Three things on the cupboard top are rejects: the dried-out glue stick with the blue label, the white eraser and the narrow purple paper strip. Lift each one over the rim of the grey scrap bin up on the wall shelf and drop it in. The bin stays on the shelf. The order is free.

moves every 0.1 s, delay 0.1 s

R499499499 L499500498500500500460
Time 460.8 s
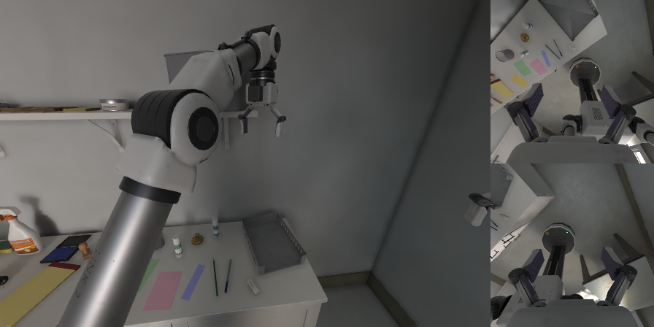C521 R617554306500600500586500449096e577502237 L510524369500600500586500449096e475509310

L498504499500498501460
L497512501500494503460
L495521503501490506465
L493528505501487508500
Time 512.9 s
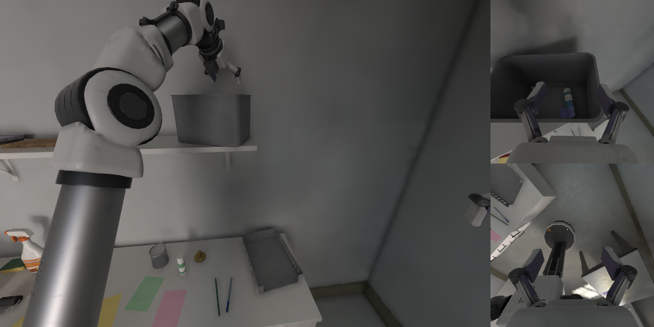C521 R617554306500600500586500449096e577502238 L482484414522552582595509469086e454504308

L539500474501506504500
L533502477500505504500
L525502482500504503500
L518502487500503502500
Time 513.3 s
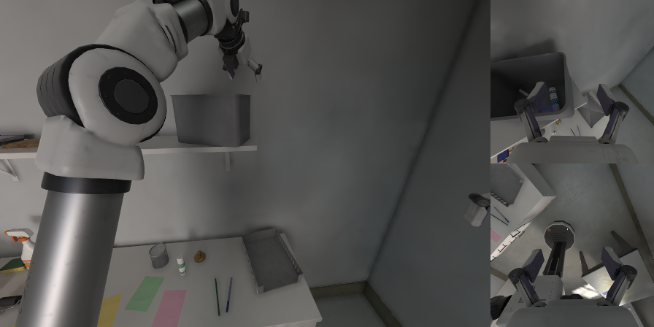C521 R617554306500600500586500449096e577502238 L500483403525552581591516461086e459500300

L509501493
L503500496
hold
hold
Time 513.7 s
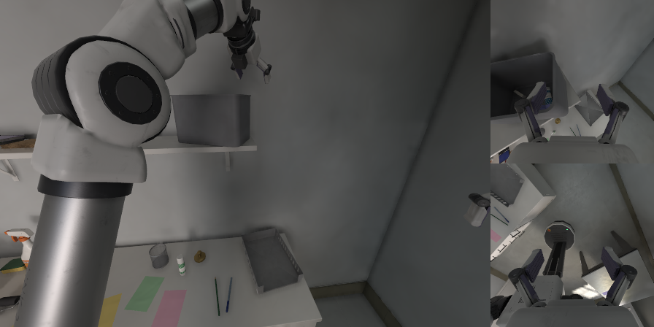C521 R617554306500600500586500449096e577502238 L506484400526553581590517459086e462500298

hold
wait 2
L499499499
hold
hold
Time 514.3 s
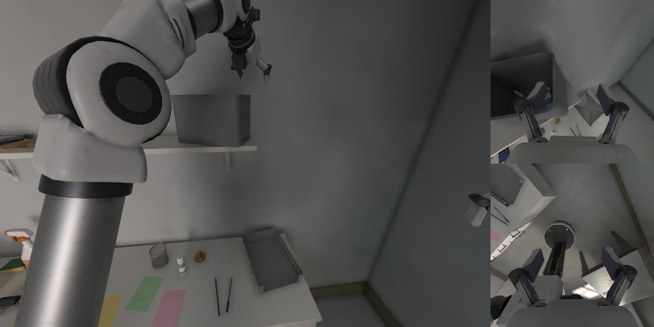C521 R617554306500600500586500449096e577502238 L506483400527553581590517459086e462500298

hold
hold
hold
hold
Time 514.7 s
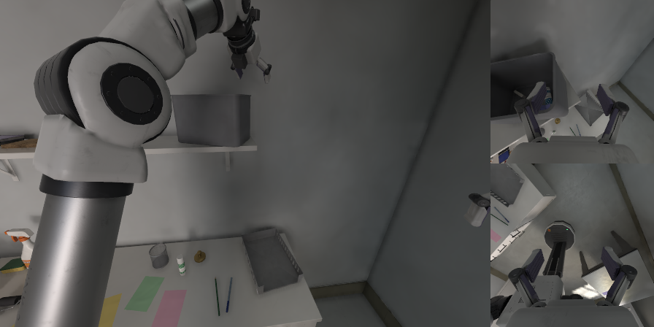C521 R617554306500600500586500449096e577502238 L506483400527553580590517459086e462500298

hold
hold
hold
hold
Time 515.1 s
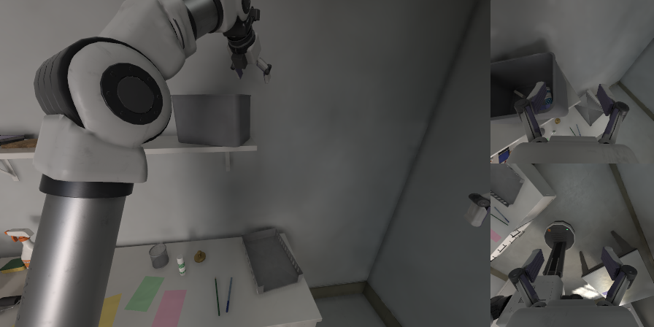C521 R617554306500600500586500449096e577502238 L506483400527553580590517459086e462500298

done
